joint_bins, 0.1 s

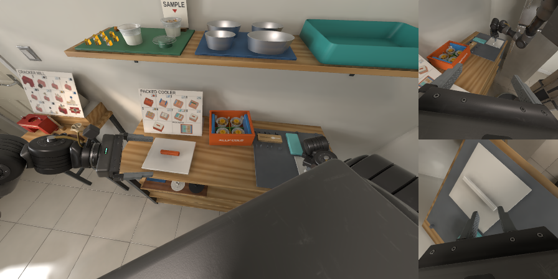R joints -10 18 52 101 -24 -99 -48, 213 -681 91, -19 -39 -90, -40 87 -29, 42. L joints 51 37 -39 126 -67 13 -117, 401 49 403, -14 -89 -43, -97 21 -13, 110. Torso joints 930. Base. Camera 119 -31 778, 56 -25 -79, -41 -91 0

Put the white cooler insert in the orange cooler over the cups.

121 138 115 122 122 129 127 97 128 128 128 128 128 128 128 255 128 128 128 128
